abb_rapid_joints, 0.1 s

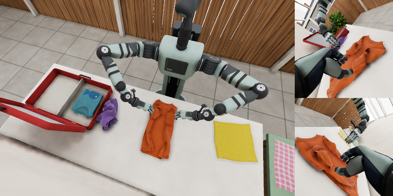R joints 118 51 46 116 13 -30 -107, 408 -95 111, -1 27 -96, -5 96 27, 29, tips 12 19 104, 18 60 105, 4 61 105, -11 61 102. L joints 112 65 56 124 25 -22 -108, 383 123 108, 2 -26 -97, -8 96 -26, 30, tips 12 -18 104, 17 -61 106, 3 -60 105, -10 -61 102. Torso joints 688. Base. Camera 826 46 1082, -46 -16 -87, -33 94 0
T_ROB_R: MoveAbsJ [117.7,50.9,45.7,115.5,13.1,-29.8,-106.6], vmax, fine, tool0;
T_ROB_R: g_MoveTo 29.3;
T_ROB_R: Set_thumb [12.2,18.6,104.2];
T_ROB_R: Set_index [17.7,60.3,105.1];
T_ROB_R: Set_middle [3.5,60.5,105.0];
T_ROB_R: Set_ring [-10.8,60.8,102.2];
T_ROB_L: MoveAbsJ [112.2,65.0,56.4,124.3,25.4,-22.3,-108.5], vmax, fine, tool0;
T_ROB_L: g_MoveTo 29.9;
T_ROB_L: Set_thumb [12.4,-18.2,104.4];
T_ROB_L: Set_index [17.4,-60.9,105.5];
T_ROB_L: Set_middle [3.5,-60.5,105.3];
T_ROB_L: Set_ring [-10.4,-60.8,102.4];
Set_torso [688.4];
Set_base [0.0,0.0,0.0];

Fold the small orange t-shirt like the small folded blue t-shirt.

T_ROB_R: MoveAbsJ [113.7,53.2,44.6,118.1,9.1,-27.4,-109.6], vmax, fine, tool0;
T_ROB_R: g_MoveTo 29.5;
T_ROB_R: Set_thumb [12.4,18.5,104.2];
T_ROB_R: Set_index [17.6,60.1,105.1];
T_ROB_R: Set_middle [3.6,60.4,105.0];
T_ROB_R: Set_ring [-10.8,60.6,102.2];
T_ROB_L: MoveAbsJ [106.8,63.7,54.9,122.2,19.3,-23.8,-113.4], vmax, fine, tool0;
T_ROB_L: g_MoveTo 29.8;
T_ROB_L: Set_thumb [12.6,-18.2,104.3];
T_ROB_L: Set_index [17.3,-60.9,105.5];
T_ROB_L: Set_middle [3.5,-60.3,105.3];
T_ROB_L: Set_ring [-10.4,-60.8,102.3];
Set_base [-0.1,0.1,0.0];
